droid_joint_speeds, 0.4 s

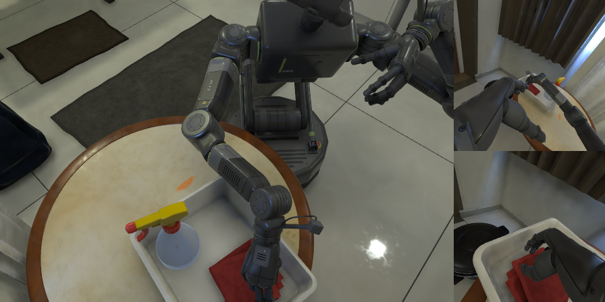R joints 104 21 -63 60 -142 71 -114, 834 -169 734, 21 18 -96, 89 -43 12, 29, tips 15 25 124, 23 69 126, 6 69 125, -10 40 66, -22 39 59. L joints 108 38 -22 132 -96 91 -74, 433 62 1019, 2 -85 -53, -100 1 -5, 96, tips 15 12 123, 21 -106 124, 4 -106 125, -13 -107 122, -28 -104 102. Torso joints 47. Camera 1023 -284 1581, -57 3 -82, 4 100 0

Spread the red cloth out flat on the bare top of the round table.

[-0.14, 0.03, -0.06, 0.03, -0.07, -0.14, 0.09, 0.69, 0.000, 0.000, 0.000, 0.000, 0.000, 0.000, 0.000, 0.000, 0.000, 0.000, 0.000, 0.000, 0.000, 0.000, 0.000, 0.00, 0.00, 0.00, 0.00, 0.00, 0.00, 0.00, 0.00, 0.000, 0.000, 0.000, 0.000, 0.000, 0.000, 0.000, 0.000, 0.000, 0.000, 0.000, 0.000, 0.000, 0.000, 0.000, 0.000]
